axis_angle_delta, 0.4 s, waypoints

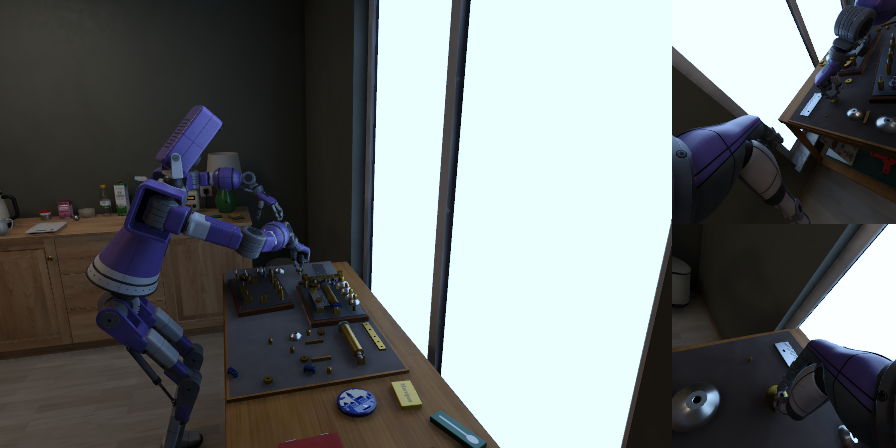R 581 124 49, 0 0 -100, 86 50 0, 0, tips 15 34 124, 17 56 125, 7 44 67, -10 41 59. L 473 432 208, 1 0 -100, -87 50 0, 96, tips 15 12 123, 21 -106 124, 4 -106 125, -13 -107 122. Base. Camera 294 -1657 748, 24 93 -27, 97 -25 0

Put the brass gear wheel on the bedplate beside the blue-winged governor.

right position: -0.7 -0.3 2.9; rotation: -0.05 0.00 1.00 1.0; gripper: 0.0; thumb: 0.2 1.4 -0.4; index: 0.1 -1.4 -0.5; middle: 0.0 0.0 -0.4; ring: 0.0 0.0 -0.2
left position: 0.0 0.0 0.0
base: 0.0 0.0 0.0
